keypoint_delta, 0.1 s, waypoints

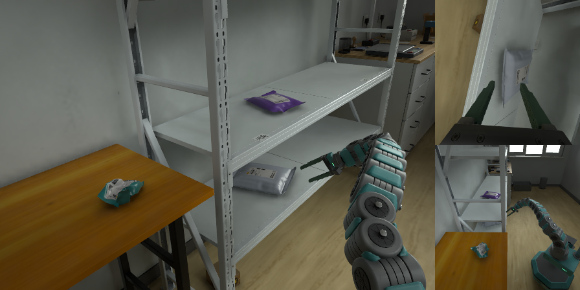R 351 718 1210, -72 59 38, -52 -81 27, 56. Camera 1244, -2 42 91, 100 5 0

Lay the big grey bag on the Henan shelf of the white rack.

R480520510
